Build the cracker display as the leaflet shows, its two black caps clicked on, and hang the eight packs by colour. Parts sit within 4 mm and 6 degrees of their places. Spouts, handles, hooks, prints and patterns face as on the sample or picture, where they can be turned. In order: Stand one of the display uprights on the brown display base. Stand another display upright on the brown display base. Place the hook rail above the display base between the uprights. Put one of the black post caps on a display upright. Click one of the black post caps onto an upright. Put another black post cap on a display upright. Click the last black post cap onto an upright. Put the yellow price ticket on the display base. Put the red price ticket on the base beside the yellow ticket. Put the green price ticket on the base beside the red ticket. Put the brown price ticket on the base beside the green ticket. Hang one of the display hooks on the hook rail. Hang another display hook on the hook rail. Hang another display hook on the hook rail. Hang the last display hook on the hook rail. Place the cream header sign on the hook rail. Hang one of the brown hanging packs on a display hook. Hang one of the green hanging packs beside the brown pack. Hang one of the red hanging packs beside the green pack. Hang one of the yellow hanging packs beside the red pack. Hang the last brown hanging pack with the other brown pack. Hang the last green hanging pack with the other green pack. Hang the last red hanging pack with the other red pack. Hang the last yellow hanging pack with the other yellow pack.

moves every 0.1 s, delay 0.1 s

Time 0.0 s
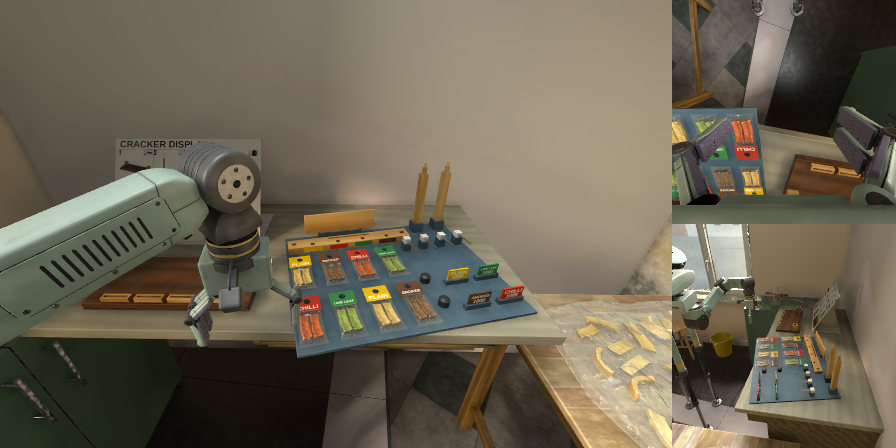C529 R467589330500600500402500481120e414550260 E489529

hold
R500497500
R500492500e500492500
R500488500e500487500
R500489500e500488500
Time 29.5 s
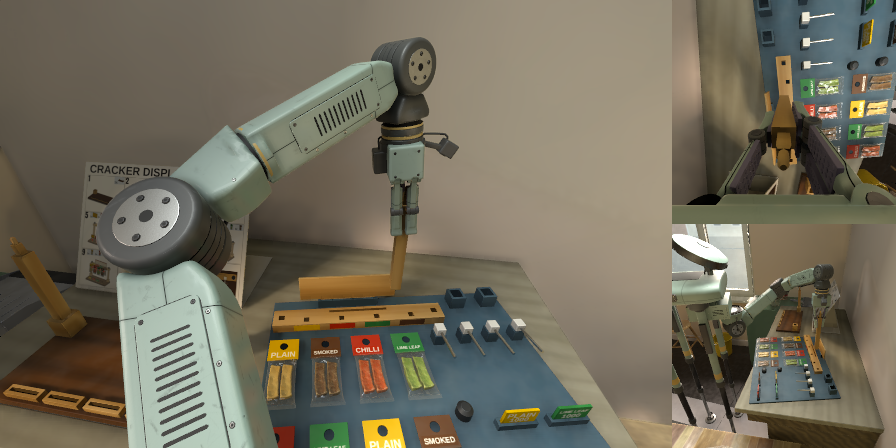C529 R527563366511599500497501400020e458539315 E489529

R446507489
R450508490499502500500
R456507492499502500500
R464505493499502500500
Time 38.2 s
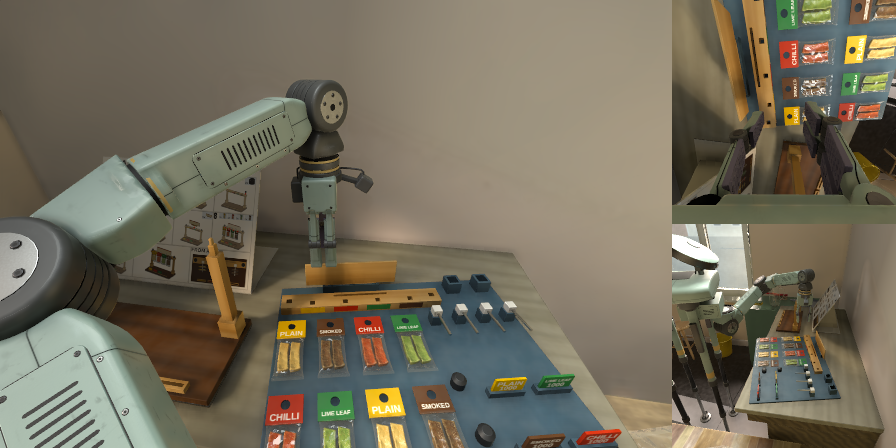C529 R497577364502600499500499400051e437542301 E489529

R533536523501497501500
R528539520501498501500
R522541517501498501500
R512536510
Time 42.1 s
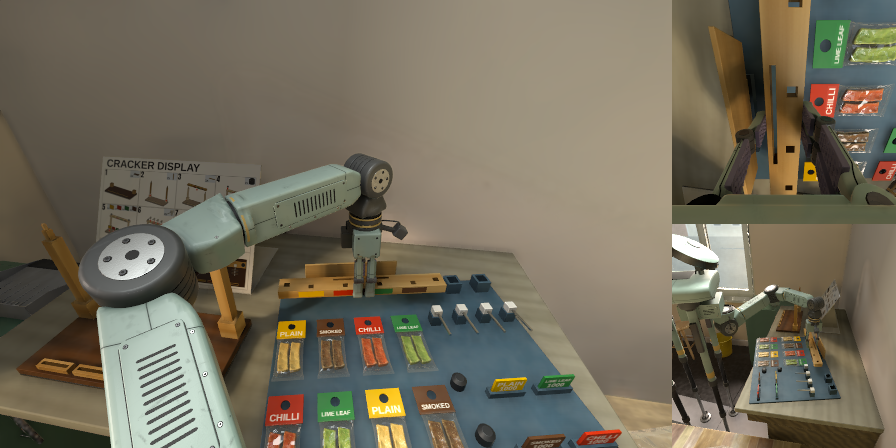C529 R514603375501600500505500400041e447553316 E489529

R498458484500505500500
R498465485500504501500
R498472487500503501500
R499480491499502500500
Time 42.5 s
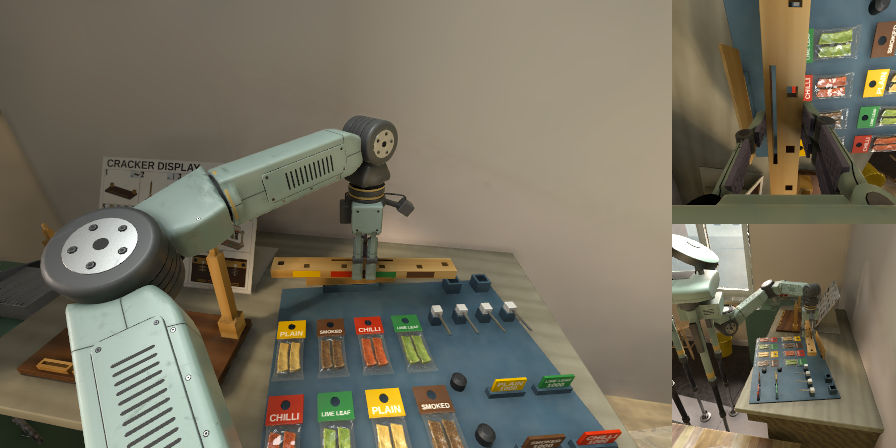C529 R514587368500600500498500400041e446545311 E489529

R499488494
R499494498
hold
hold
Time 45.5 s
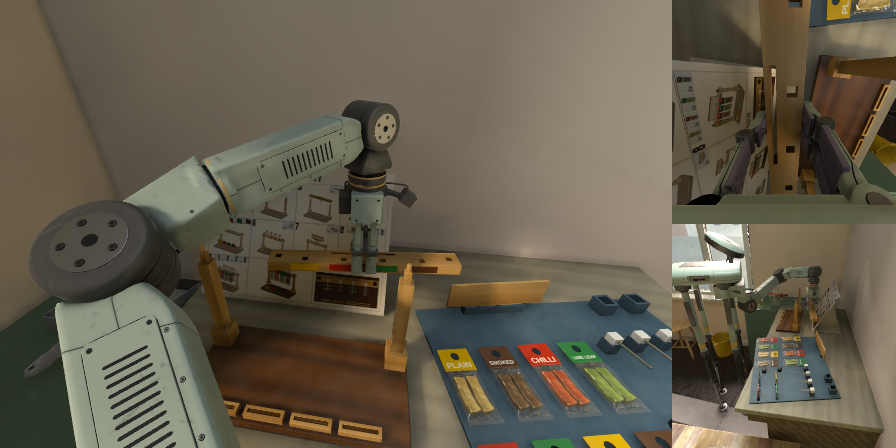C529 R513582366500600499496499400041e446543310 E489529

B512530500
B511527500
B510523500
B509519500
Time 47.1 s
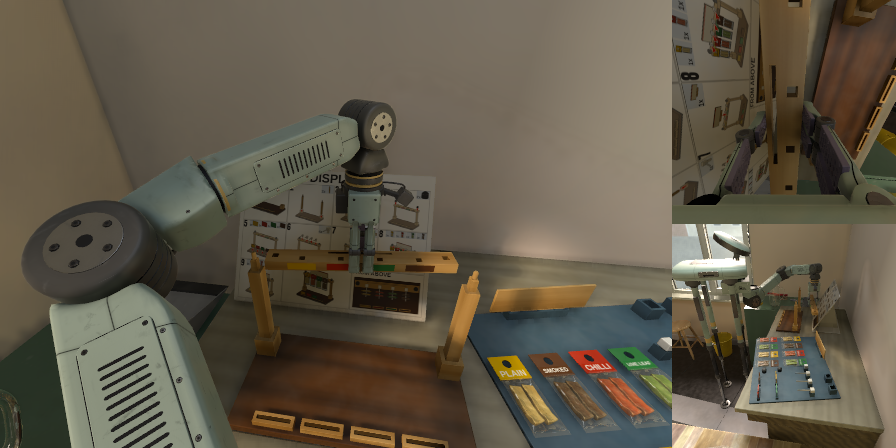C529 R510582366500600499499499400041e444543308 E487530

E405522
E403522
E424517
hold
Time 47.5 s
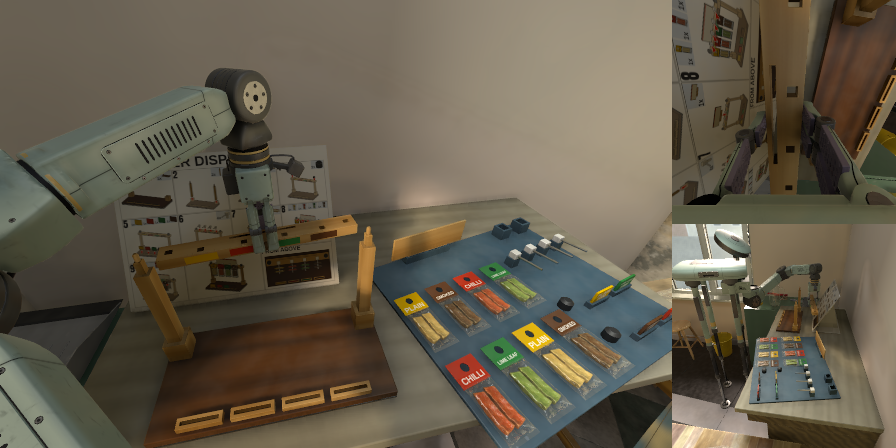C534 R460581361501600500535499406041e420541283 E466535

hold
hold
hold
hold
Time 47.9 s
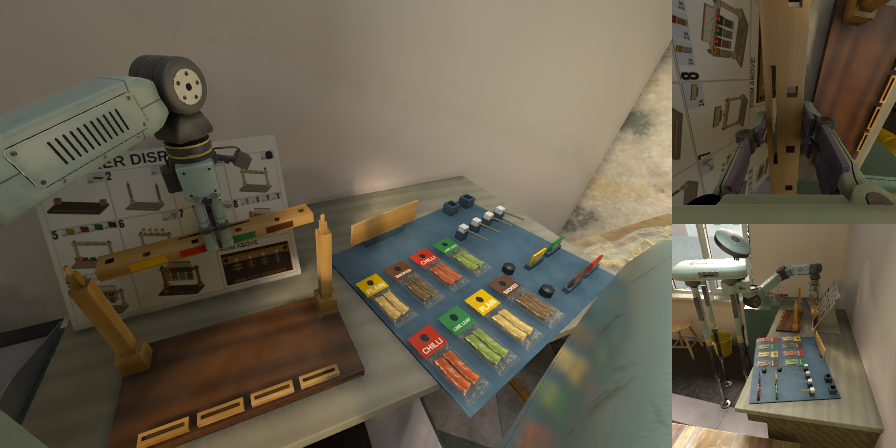C535 R445580356501600500545499411041e414541274 E460536

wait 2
R501493498
R502485496500501500500
R503473493501502500500
R504465490501503499500
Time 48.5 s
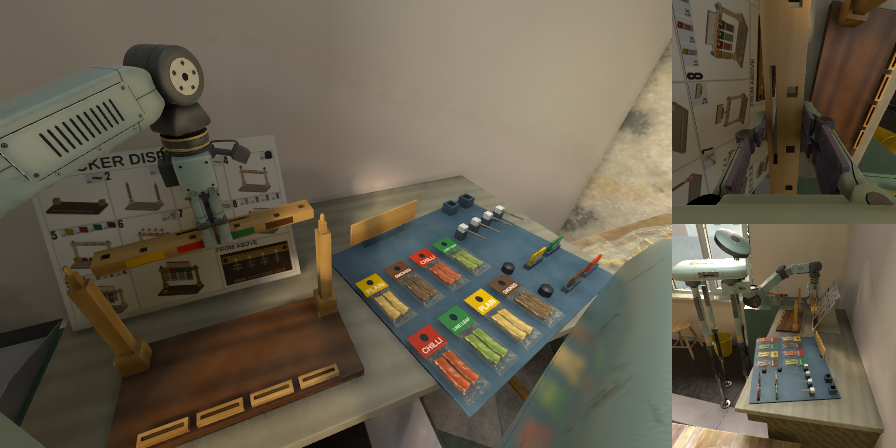C535 R446576355501600500544500410041e415539274 E460536

R507457484504503498500
R509456480506504497500
R511459475507504496500
R512467472505504496500
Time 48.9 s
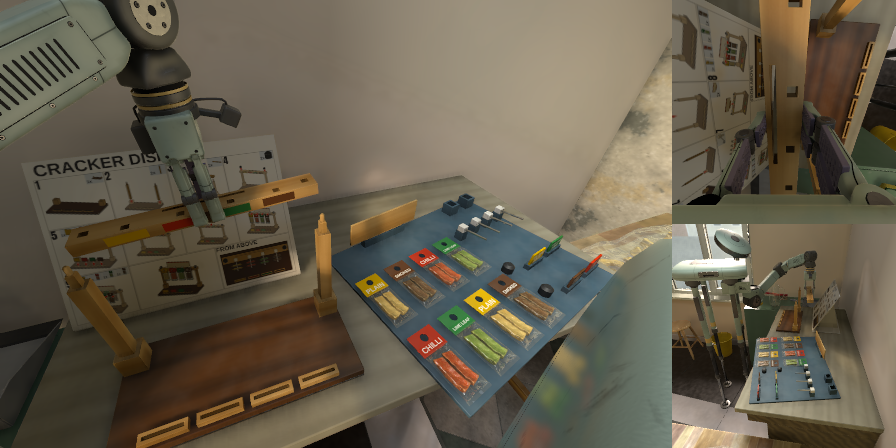C535 R449558348504600507540505408041e416534268 E460536

R514480468500503500500
R514492467494503503500
R512501471492503504500
R509506477492502504500
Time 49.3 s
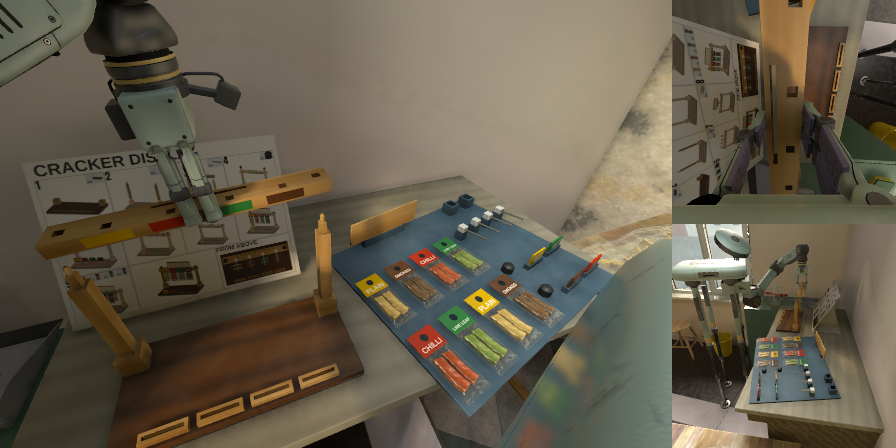C535 R455551335504600505535504407041e416531260 E460536

R504509487
R502510495
R500506499499500500500
R500502500
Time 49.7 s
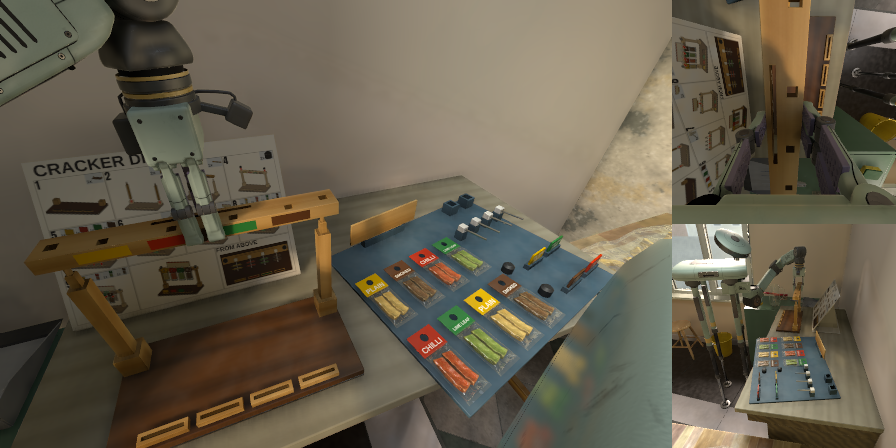C535 R456555330501600500534500406041e416530258 E460536

hold
hold
hold
R499504500
R499508500501499500500
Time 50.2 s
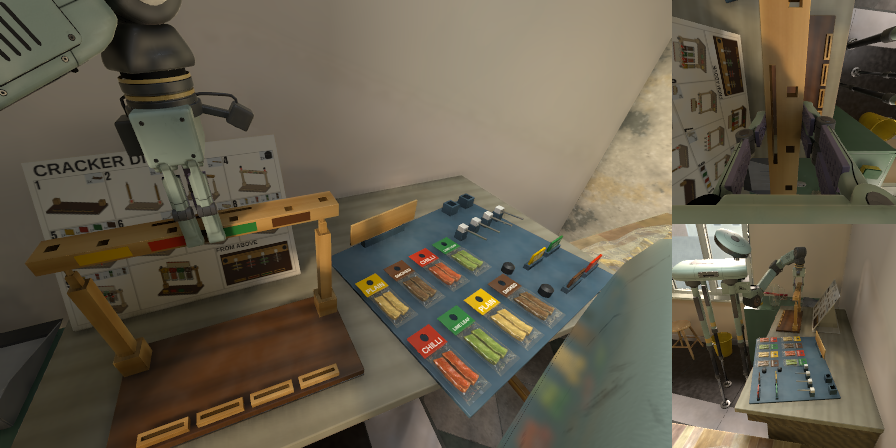C535 R456555330500600499534499406041e416530258 E460536

R499512500
R500513500
R500515500
R500515500
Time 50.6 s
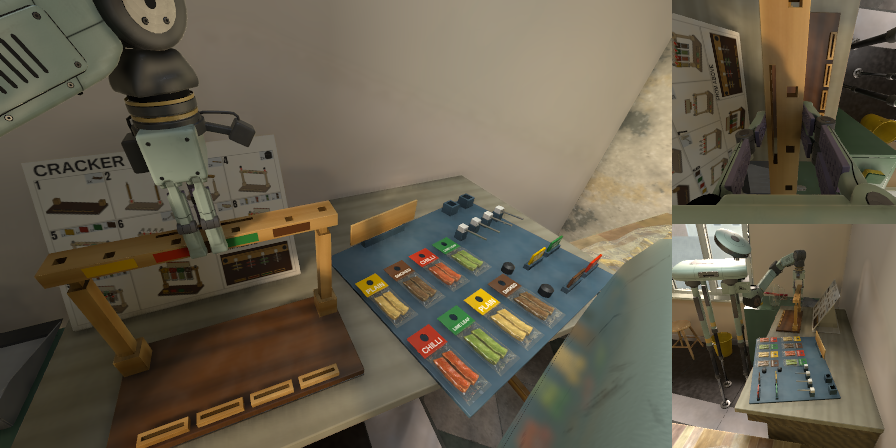C535 R456560330500600500535500406041e414532257 E460536

R500512500
R500508500
hold
hold
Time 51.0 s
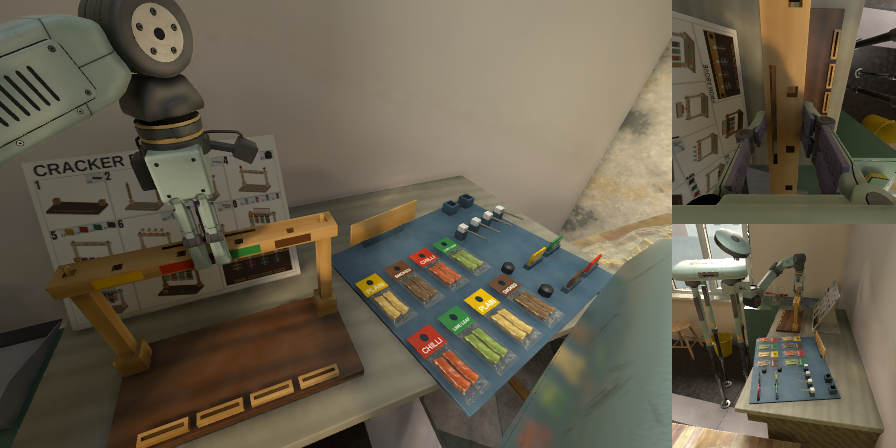C535 R456565330500600500535500406041e413535257 E460536

hold
R500500500500500500515
hold
hold
hold
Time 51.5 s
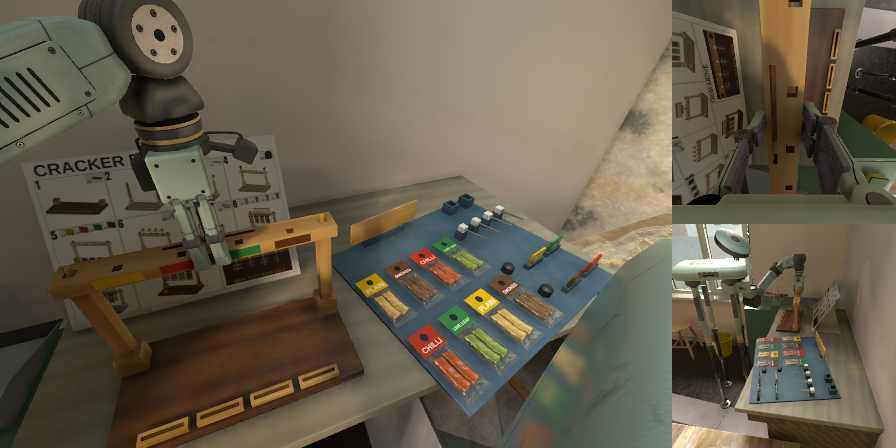C535 R456565330500600500535500406047e413535257 E460536

hold
hold
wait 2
R500493500
R501485500
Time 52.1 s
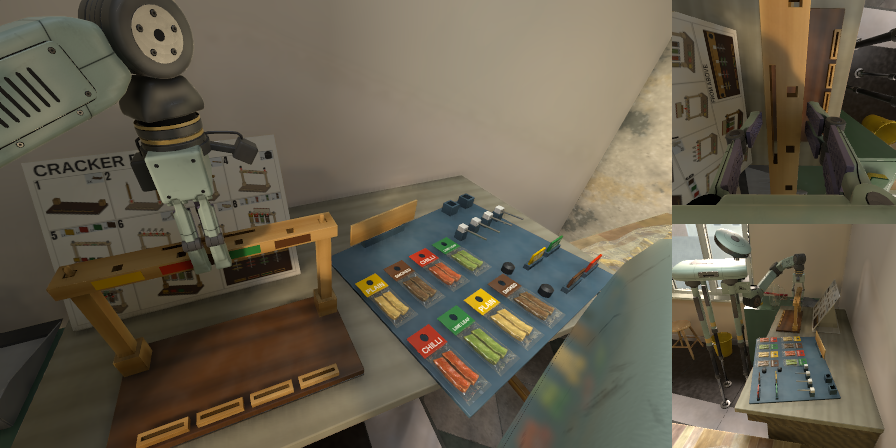C535 R456565330500600500535500406056e413535257 E460536

R504476500500499500500
R509473500500498500481
R520479501500496500500e509491514
R532488502500494500500e510493520
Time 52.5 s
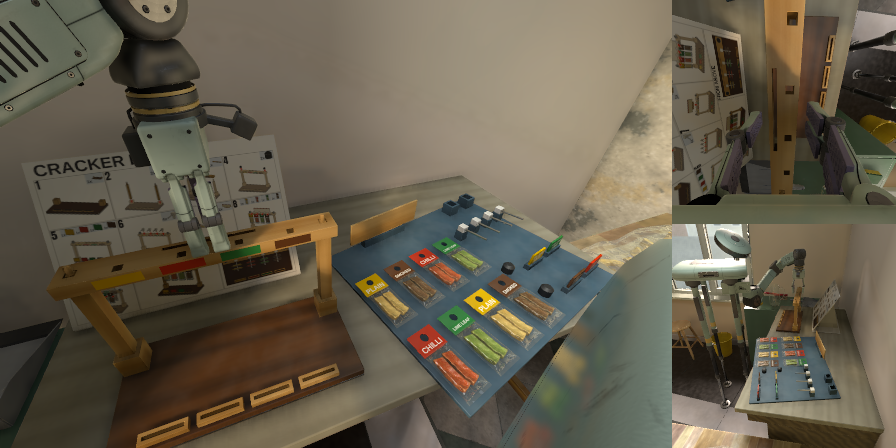C535 R458556330501600500536500407056e416531258 E460536

R544495504500492500500e512493526
R552498504500491500500e514495532
R556499504500490500500e516498539
R555500505500490500500e519500541
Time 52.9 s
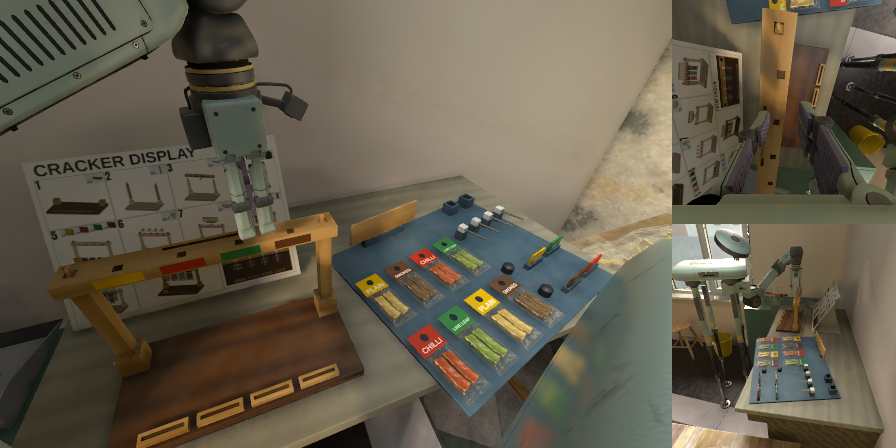C535 R475553331500600500546500411037e421528269 E460536

R555501506500490499500e522501542
R556502507500490499500e526502543
R554504509500490499500e529502542
R553506510500489500500e532502540
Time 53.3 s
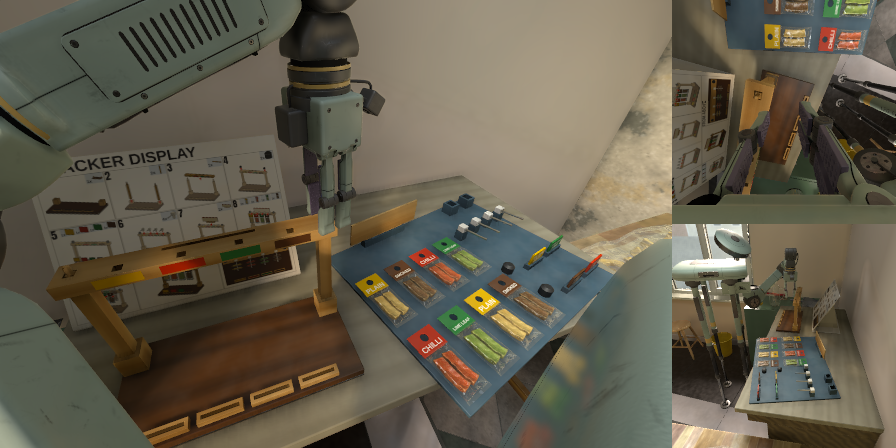C535 R499553334500600500559500419037e430528287 E460536

R554508512500489500500e535503538
R553510514501490499500e537503534
R552512516501490499500e539506533
R551514518501490499500e541512534
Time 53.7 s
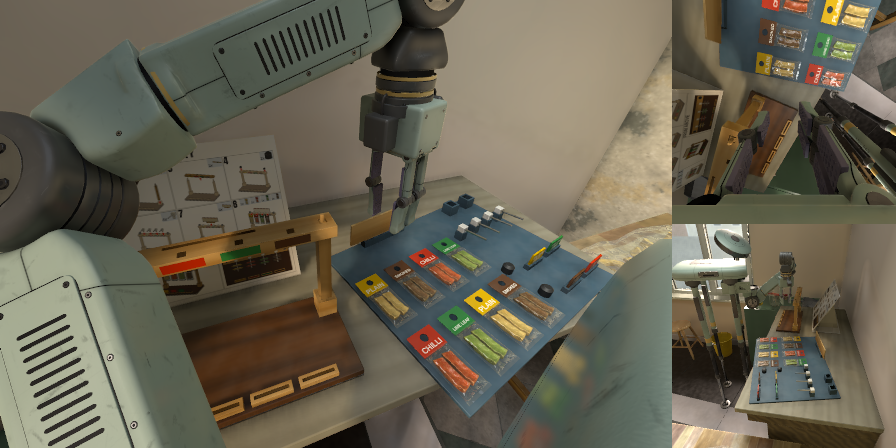C535 R522556339500600500571500429037e446528303 E460536

R550516520500490499500e543514532
R548517521500490500500e543517530
R549518522501490500500e545515526
R549519522501491499500
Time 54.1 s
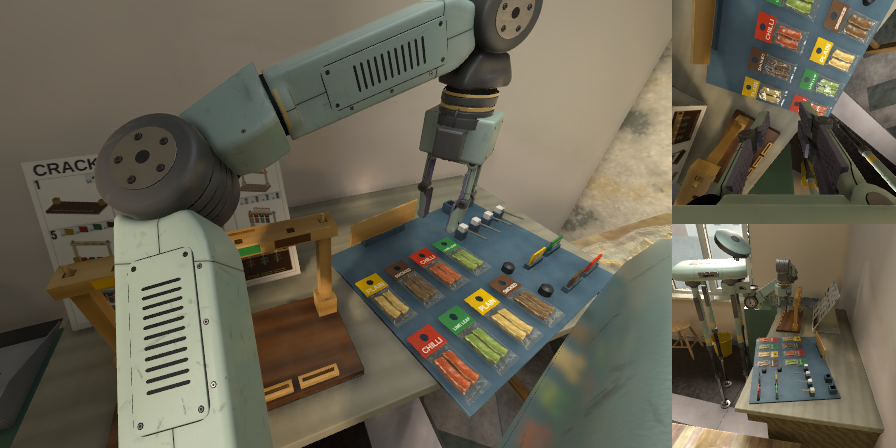C535 R543562346500600500580500440037e464534316 E460536

R548519522501491499500
R548519522501490500500
R547521522501490500500
R547524523501490499500
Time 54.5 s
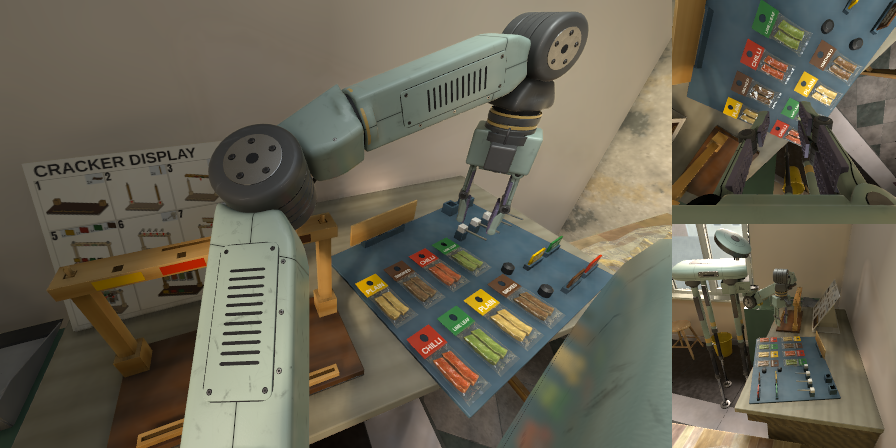C535 R564570355499600500588500452037e484537323 E460536

R544526522501490499500
R542528521501490499500
R541531521501491499500
R539534521501491500500
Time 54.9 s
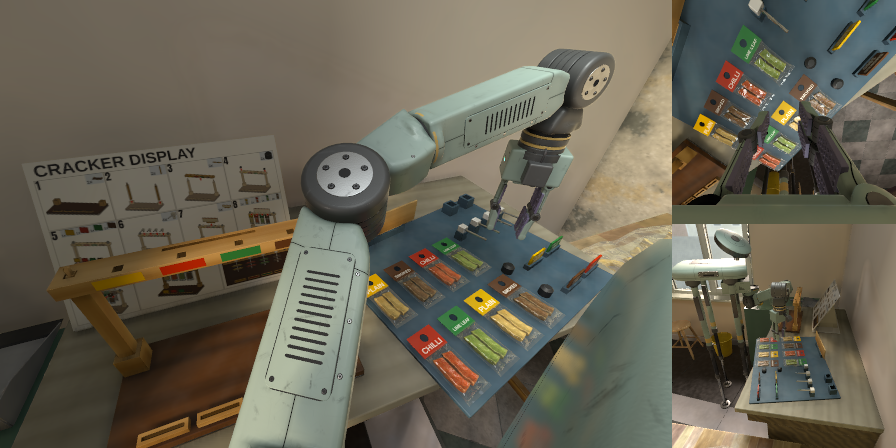C535 R581579362500600500593500464037e506544324 E460536

R535538519501492500500
R528538515501493500500
R517536511501495499500
R508533507
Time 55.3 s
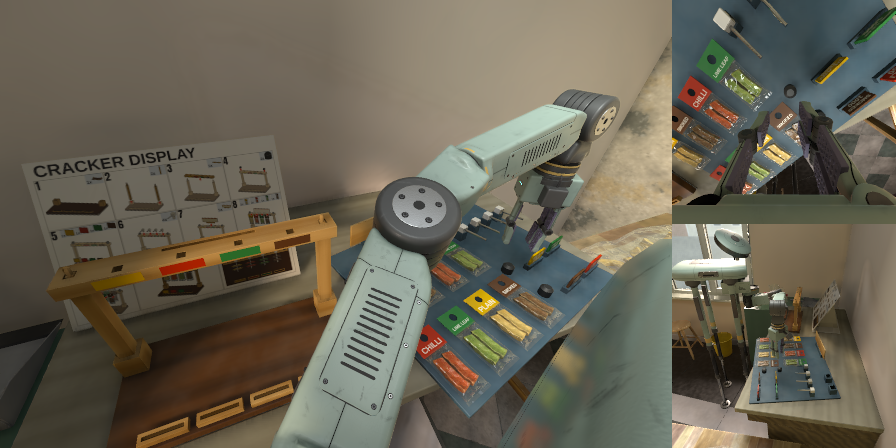C535 R598595370499600500597501477037e525554322 E460536

R501525504
R500516502
R499508501
hold
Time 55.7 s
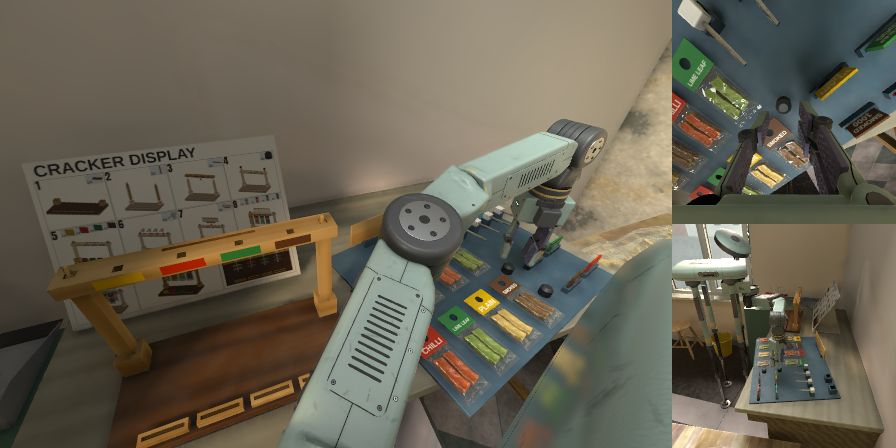C535 R601606372500600500598500479037e525559323 E460536

hold
hold
hold
R501505503
R501510504
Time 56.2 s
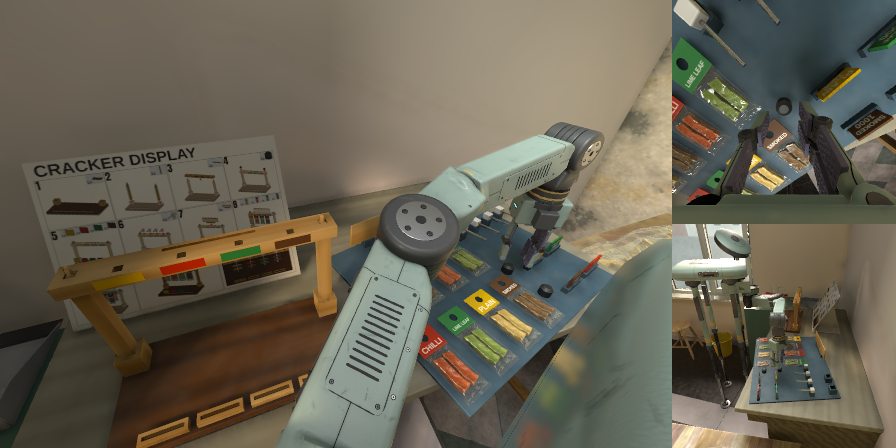C535 R600607372500600501598500479037e525559324 E460536

R501517503
R500521501
R500519500
R500512500
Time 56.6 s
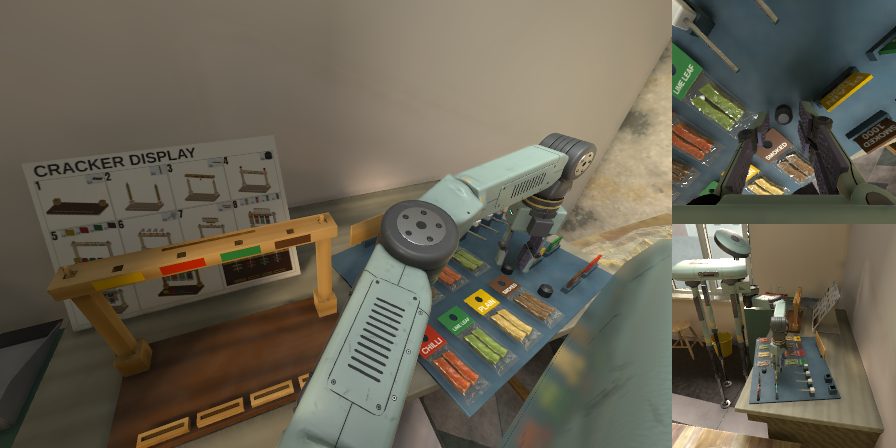C535 R601613373500600500598500479037e525562325 E460536

R500505500
hold
hold
R500500500500500500475
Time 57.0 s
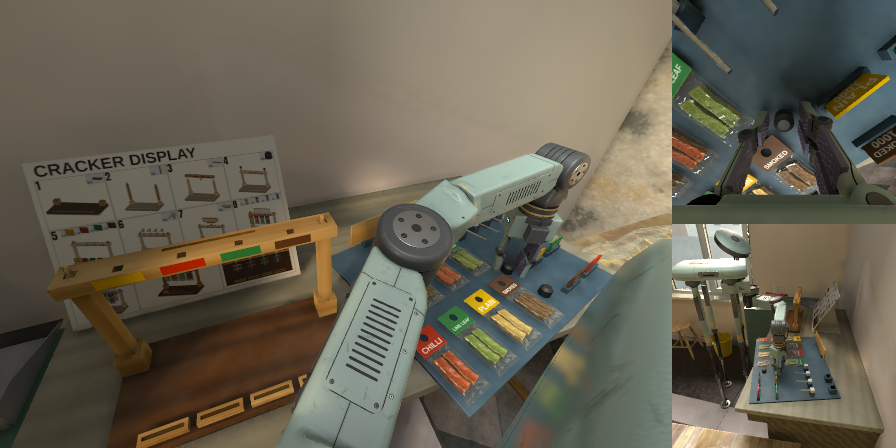C535 R601617373500600501598500479037e524563325 E460536

hold
hold
hold
hold
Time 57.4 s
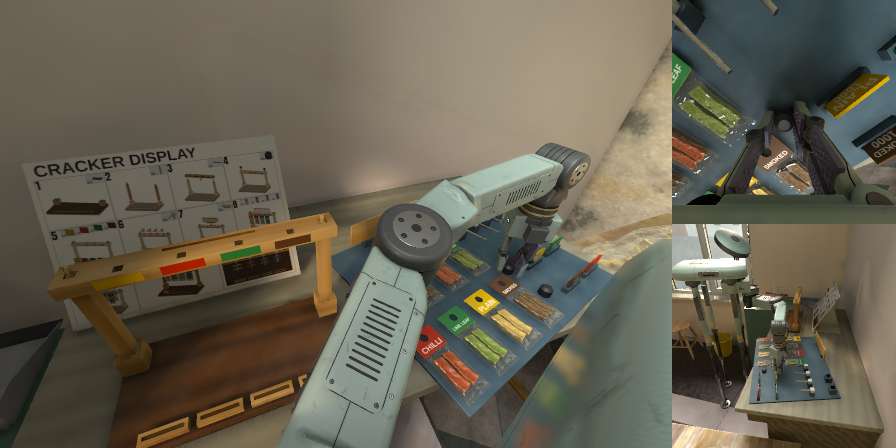C535 R601617373500600501598500479024e524563325 E460536

hold
hold
hold
hold
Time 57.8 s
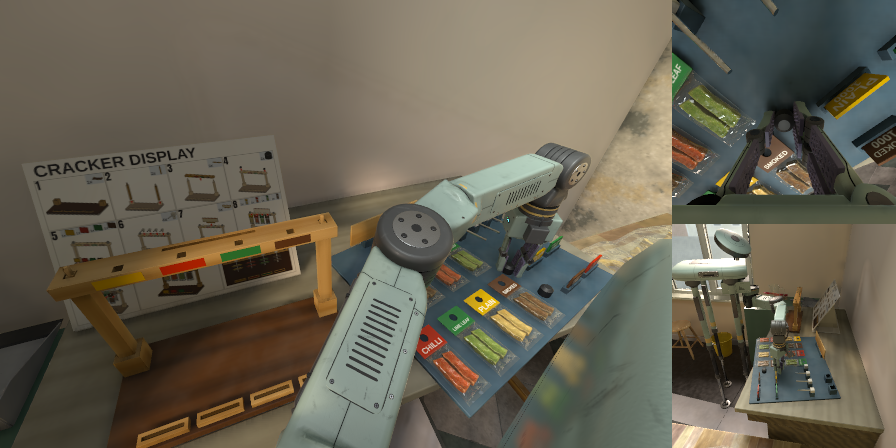C535 R601617373500600501598500479023e524563325 E460536

hold
R500493500
R500484500
R499473499
R497467498
R492464497
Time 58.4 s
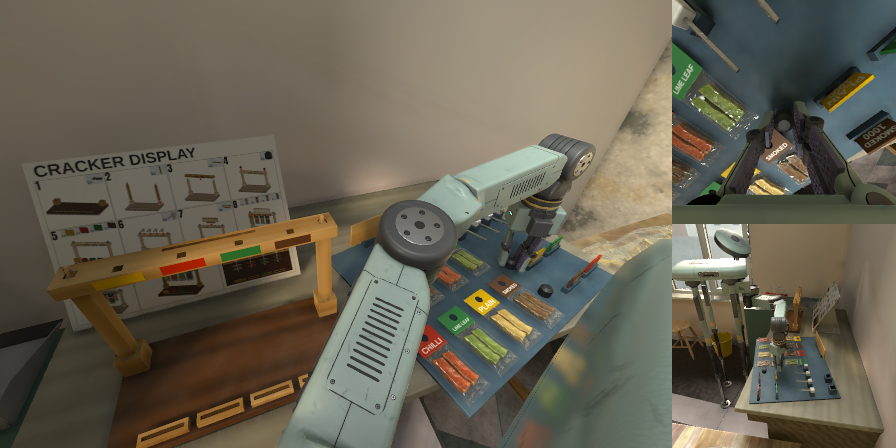C535 R600611373500600501598500479023e525561324 E460536

R485465495
R475466491
R465466488e458474504
R457467485
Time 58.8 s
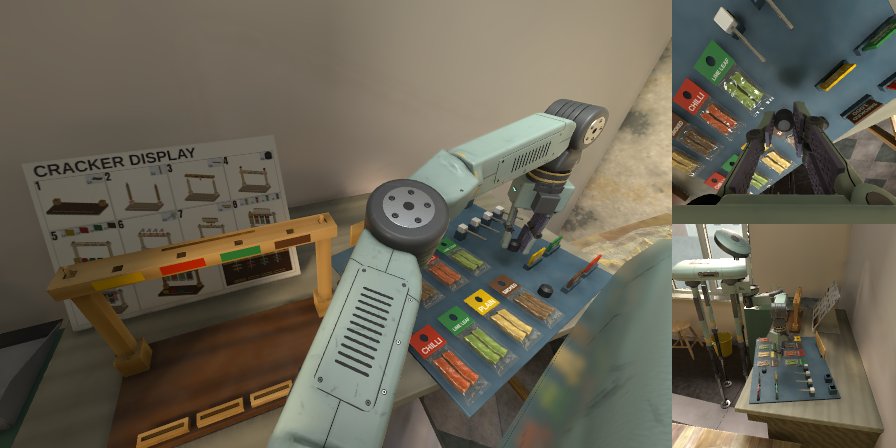C535 R594596371500600501598500479023e518553324 E460536

R456470484499499500500
R454471483
R453473483
R452476483e453490496
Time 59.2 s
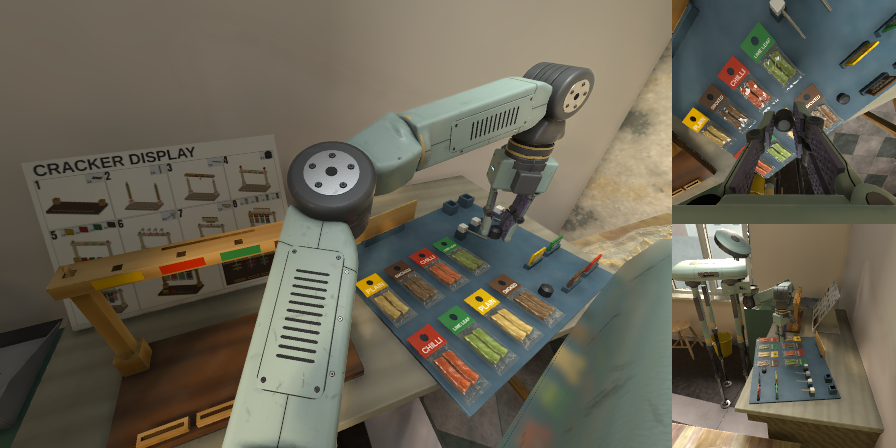C535 R576582364501600502598500480023e496541325 E460536

R450477483e453496496
R449479483e453496493
R449480483e454493488
R450481483e456493485
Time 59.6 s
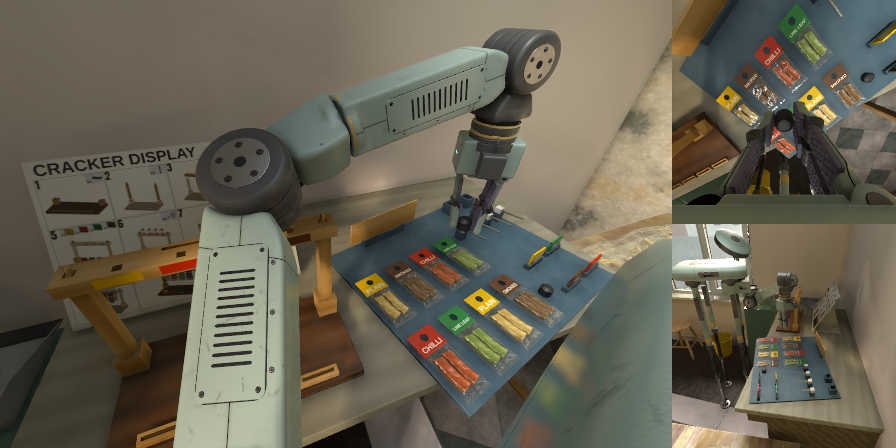C535 R555572357501600502598500480023e475538322 E460536

R449482483499499501500
R448482483
R449482483
R448482483
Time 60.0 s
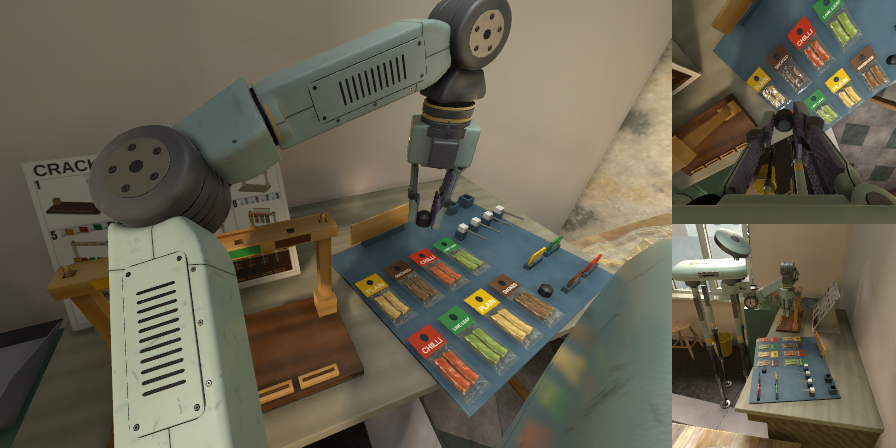C535 R537565350500600501598500480023e456535314 E460536

R448483482
R447484482e462505476
R447485483
R446487484e465503469
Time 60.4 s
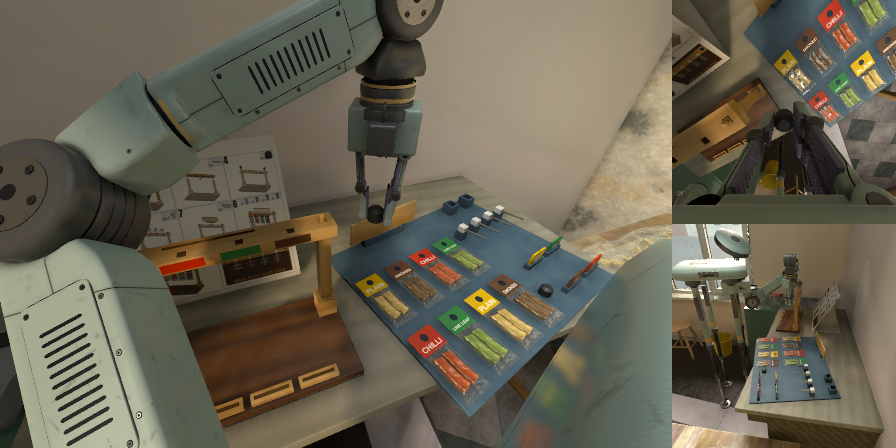C535 R512557342500600501598500481023e440535304 E460536

R447488484499499500500e467496460
R446489483e470492454
R445491484e473492451
R446493485e477493451
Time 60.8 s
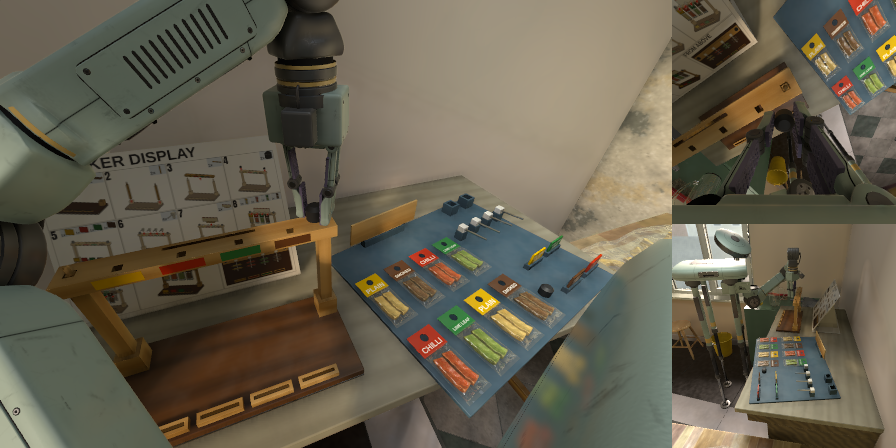C535 R490552335501600501598500481023e425534288 E460536

R446495485e481495451
R445496484e484496451
R446498485500499501500e488497454
R446499486e491498456
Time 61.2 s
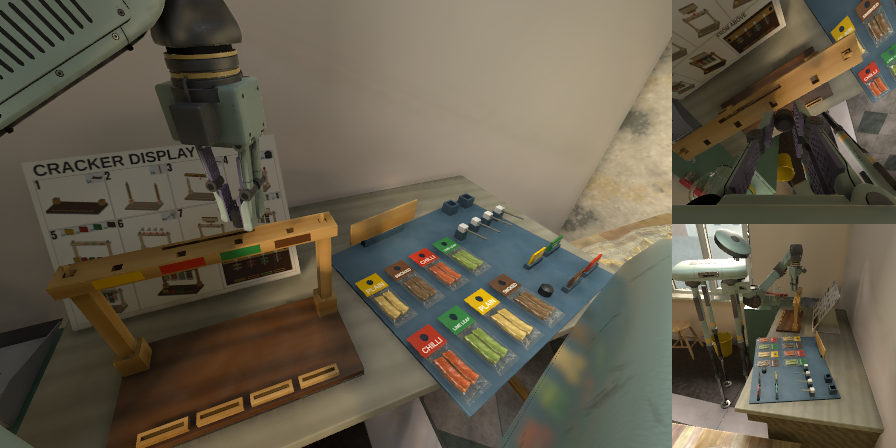C535 R467550329501600501598499481023e417532267 E460536

R446500486e494499459
R446501486e496499462
R446501486e498500465
R448501487e500500471
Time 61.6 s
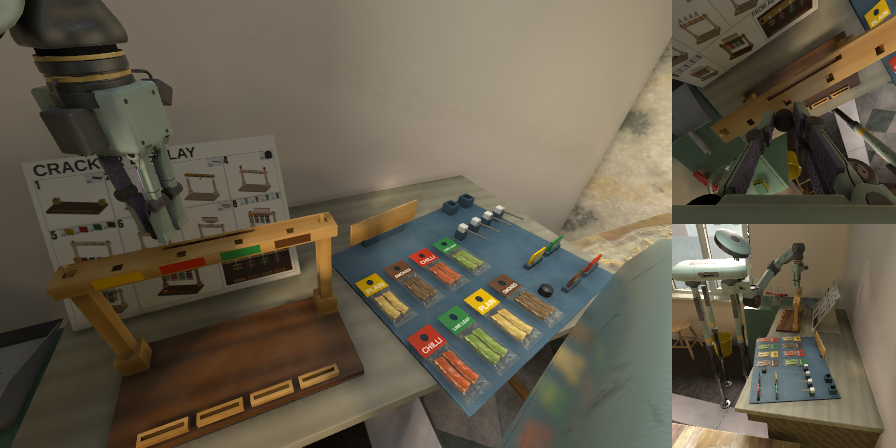C535 R443550323500600501598500482023e413532249 E460536

R451501488e501500476
R459502490e501499481
R468502492e501500487
R481504495
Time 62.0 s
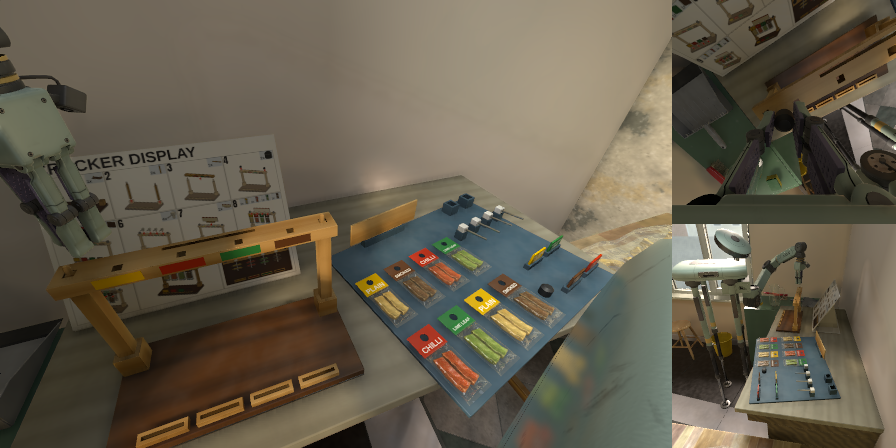C535 R423550317500600501598500482023e413533238 E460536

R492506498
R498505500
R500502500500499500500
hold
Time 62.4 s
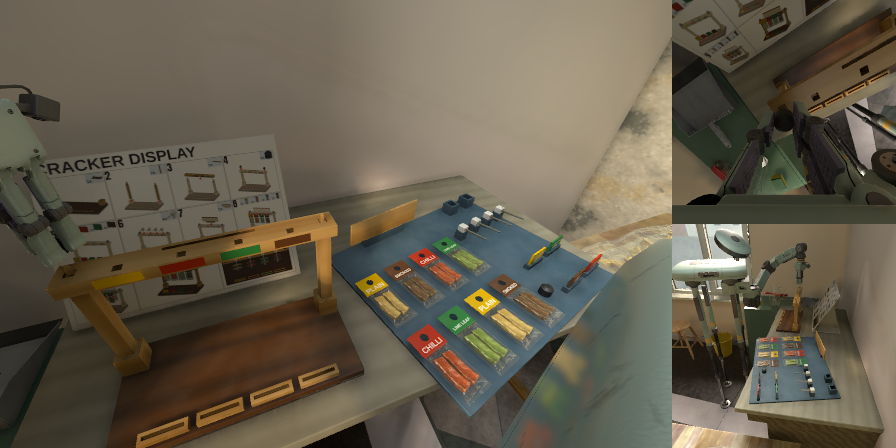C535 R418552316500600501598500482023e413534236 E460536

hold
hold
R500504501
R499507501
R498510500
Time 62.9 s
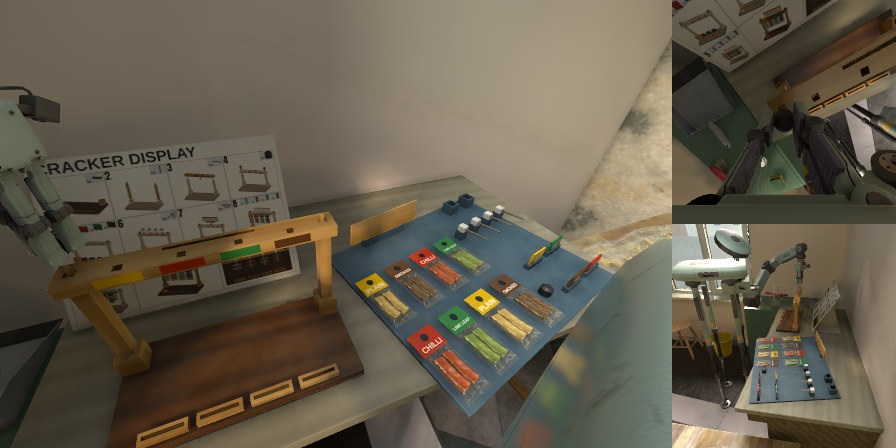C535 R418553316500600501599500483023e413534236 E460536

R499510500
R500510500
R500510500
R500508500
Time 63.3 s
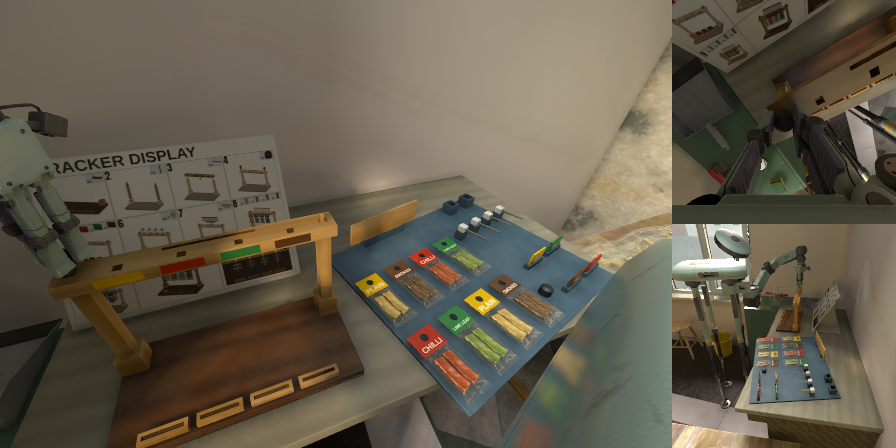C535 R417557316500600501599500483023e411536235 E460536

R500506500
R500503500
hold
hold
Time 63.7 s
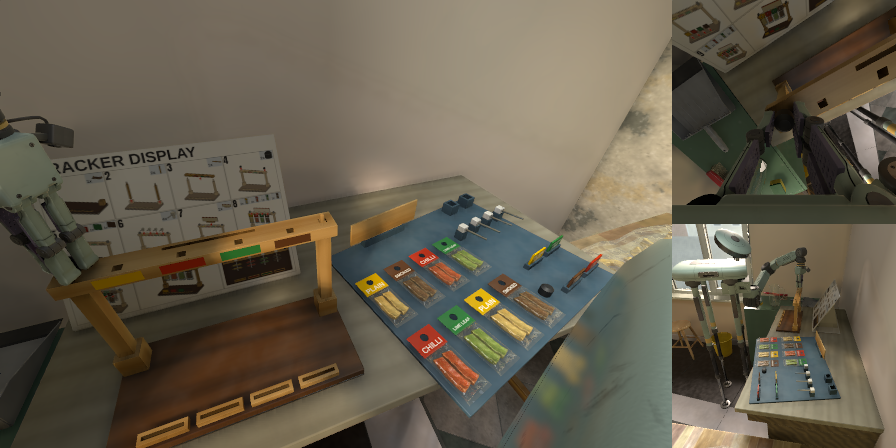C535 R417559316500600501599500483023e411537234 E460536

R500501500499500500510
hold
hold
hold
hold
